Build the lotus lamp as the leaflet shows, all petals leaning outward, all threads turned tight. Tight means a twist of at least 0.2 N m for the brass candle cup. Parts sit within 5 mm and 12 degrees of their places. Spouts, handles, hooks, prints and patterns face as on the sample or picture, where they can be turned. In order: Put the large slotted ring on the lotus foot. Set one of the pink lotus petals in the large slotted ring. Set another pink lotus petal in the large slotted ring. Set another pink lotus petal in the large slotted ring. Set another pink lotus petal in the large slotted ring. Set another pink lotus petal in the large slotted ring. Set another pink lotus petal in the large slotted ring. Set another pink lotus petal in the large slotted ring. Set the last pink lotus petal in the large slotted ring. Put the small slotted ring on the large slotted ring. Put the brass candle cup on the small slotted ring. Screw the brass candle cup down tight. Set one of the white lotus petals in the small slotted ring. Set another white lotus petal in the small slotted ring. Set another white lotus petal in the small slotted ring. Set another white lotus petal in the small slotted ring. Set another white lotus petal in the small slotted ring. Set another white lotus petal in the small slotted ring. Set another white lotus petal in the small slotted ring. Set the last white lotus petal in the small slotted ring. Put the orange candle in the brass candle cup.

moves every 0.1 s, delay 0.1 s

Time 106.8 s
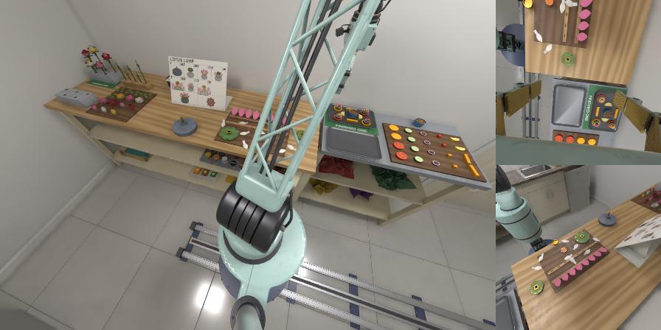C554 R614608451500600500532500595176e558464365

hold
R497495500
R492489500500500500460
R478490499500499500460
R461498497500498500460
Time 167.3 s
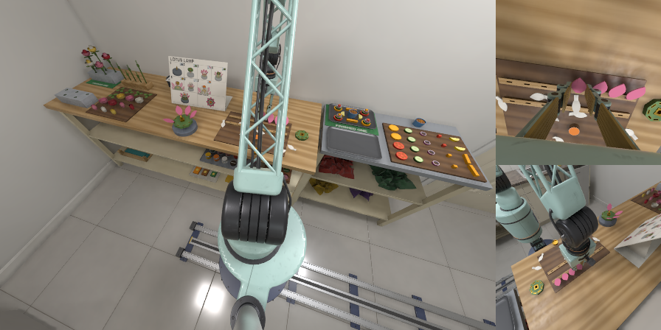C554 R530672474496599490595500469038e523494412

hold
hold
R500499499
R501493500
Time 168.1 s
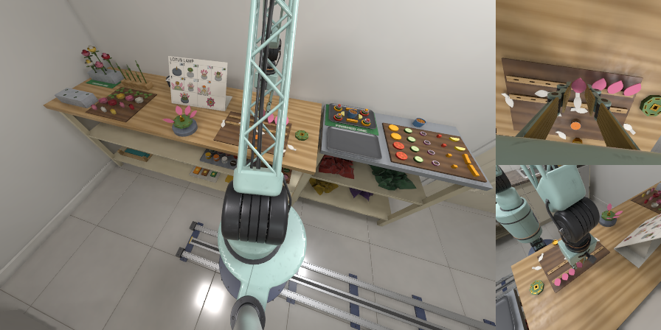C554 R526663474496599490595500468038e521489407

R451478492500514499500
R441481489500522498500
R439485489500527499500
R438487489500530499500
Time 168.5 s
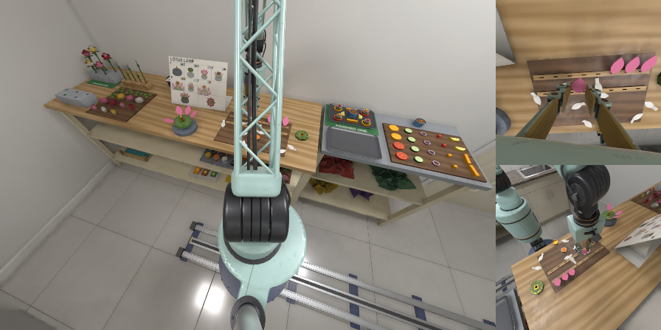C554 R504655470497600492581498442039e507481401

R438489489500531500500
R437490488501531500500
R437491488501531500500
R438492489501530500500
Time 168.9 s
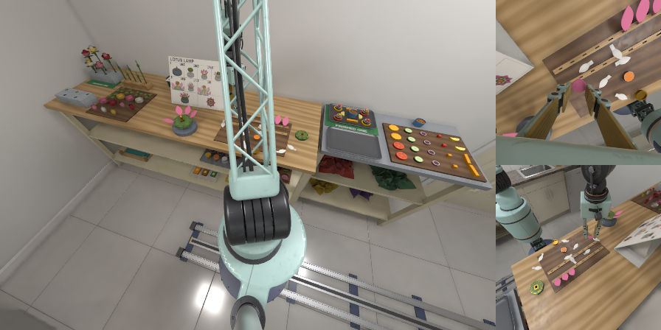C554 R477651466498600495547497412038e491476394

R439492489501530500500
R440494489501529500500
R440494489501529500500
R440495489501529500500
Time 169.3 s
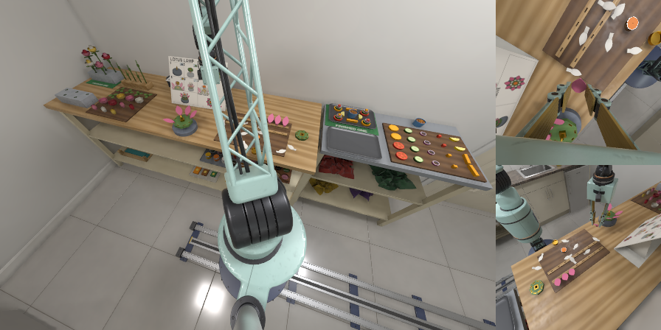C554 R449647461499600499500499400038e476474388

R439496489500529500500
R440499490500525500500
R441503491500520500500
R452511491501512501500
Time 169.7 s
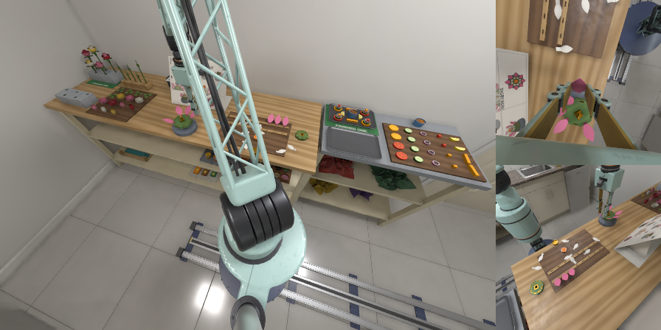C554 R427647457501600499469500405038e461476385

R467518494501506502500
R483520497
R494518499
R499511501
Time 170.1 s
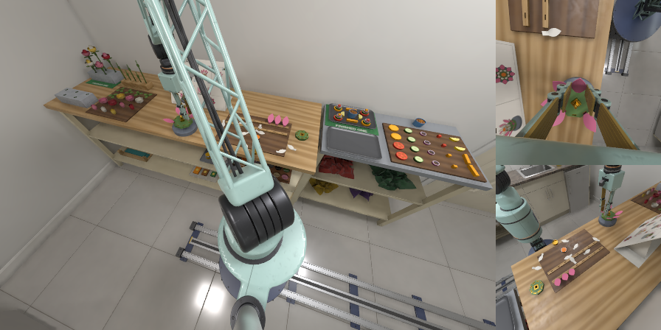C554 R417654455500600500464500407038e454481387

R501504501
R501500500500500500500
hold
hold
hold
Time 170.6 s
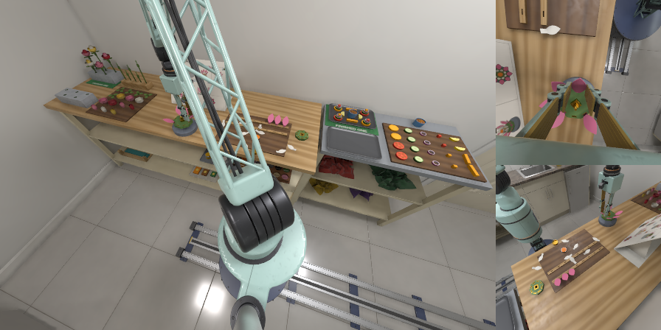C554 R418655456500600500464500407038e454481387

hold
R500501500
R500502499501499500500
R500504499502499500500
R500504499503499500500
